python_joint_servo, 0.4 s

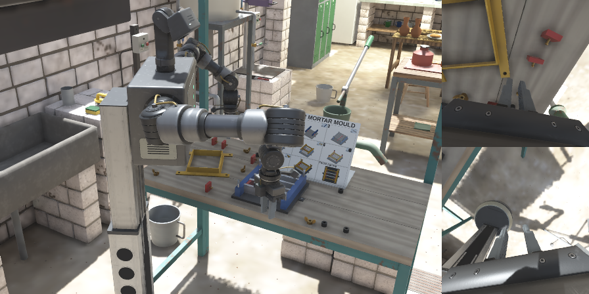R joints 103 27 -121 129 -63 -6 -25, 401 -200 1072, 0 0 -100, 53 -85 0, 32. L joints 73 93 -111 95 -52 -2 70, 254 659 959, 0 0 -100, 35 94 -1, 14. Torso joints 916. Base. Camera 296 -1504 1933, -4 90 -43, 100 4 1
right.servo_j([1.797, 0.470, -2.109, 2.246, -1.103, -0.105, -0.439])
right.gripper.move(0.032)
left.servo_j([1.268, 1.632, -1.935, 1.663, -0.908, -0.034, 1.224])
left.gripper.move(0.014)
torso.move(0.916)
base.move(0.000, 0.000, 0.000)

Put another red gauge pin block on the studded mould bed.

right.servo_j([1.797, 0.472, -2.109, 2.246, -1.103, -0.106, -0.440])
left.servo_j([1.191, 1.594, -1.988, 1.456, -0.779, 0.086, 1.117])
